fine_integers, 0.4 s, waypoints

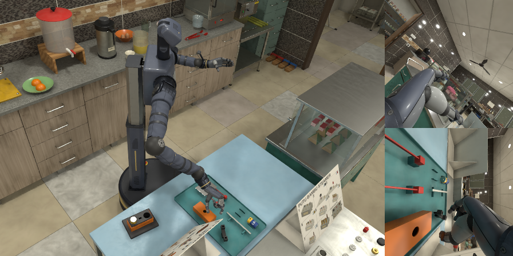R 371 -653 872, -2 -70 -71, 99 -11 7, 33, tips 15 13 124, 15 79 125, 6 43 74, -10 41 65, -22 39 60. L 463 314 1170, 50 -86 8, -80 -50 -33, 96, tips 15 12 123, 21 -106 124, 4 -106 125, -13 -107 122, -28 -104 102. Base. Camera 116 -1612 2308, 7 74 -67, 100 -1 9
37139,-65252,87164,18698,16339,-6981,3288,1497,1338,12440,1477,7937,12539,634,4314,7382,-1040,4071,6545,-2156,3880,5962,46264,31362,116985,14144,-11707,18729,9600,1504,1197,12309,2112,-10564,12424,396,-10618,12530,-1256,-10692,12153,-2815,-10436,10223,0,0,0

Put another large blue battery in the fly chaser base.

43816,-64645,86835,15658,18644,-5672,3273,1501,1304,12442,1480,7941,12537,635,4315,7392,-1000,4078,6509,-2102,3892,5888,46279,31379,116973,14141,-11706,18732,9600,1503,1195,12310,2112,-10562,12425,396,-10616,12531,-1257,-10692,12153,-2815,-10435,10223,36,-2,1
